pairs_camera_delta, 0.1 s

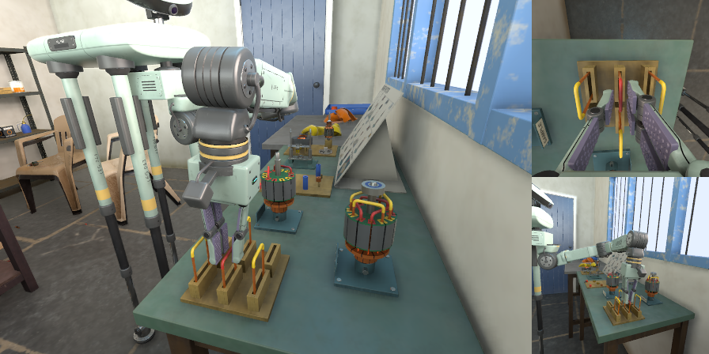R -58 109 410, -2 92 39, -95 -13 27, 18. Base. Camera 341, -5 -93 -37

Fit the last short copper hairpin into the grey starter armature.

position x=+0 y=-1 z=+0 grip=-18 | base forward=+0 left=+0 turn_left=+0.0
